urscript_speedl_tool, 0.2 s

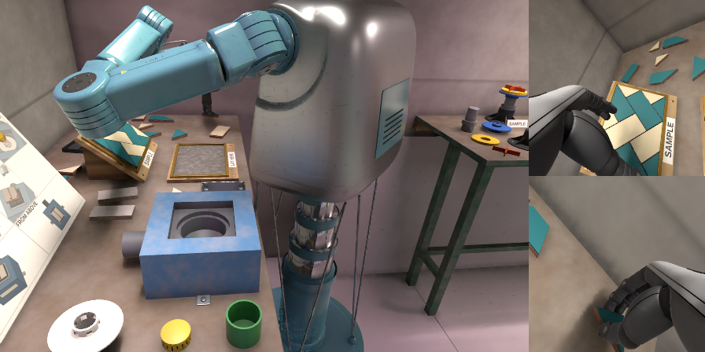R -206 443 1368, 0 100 0, -30 0 95, 18, tips 15 28 124, 24 57 125, 6 65 125. L -317 279 918, 0 100 0, 80 0 -61, 96, tips 15 12 123, 21 -106 124, 4 -106 125. Base. Camera 490, 2 47 88, 100 -5 0

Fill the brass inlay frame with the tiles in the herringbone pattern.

speedl(in_tool([0.009, -0.167, -0.062, -0.01, 0.01, -0.96]), a=5) # right
rq_move(247) # right
set_thumb([0.000, 0.000, 0.000]) # right
set_index([0.000, 0.000, 0.000]) # right
set_middle([0.000, 0.000, 0.000]) # right
speedl(in_tool([0.000, 0.000, 0.000, 0.00, 0.00, 0.00]), a=5) # left
rq_move(0) # left
set_thumb([0.000, 0.000, 0.000]) # left
set_index([0.000, 0.000, 0.000]) # left
set_middle([0.000, 0.000, 0.000]) # left
set_base([0.000, 0.000, 0.00])
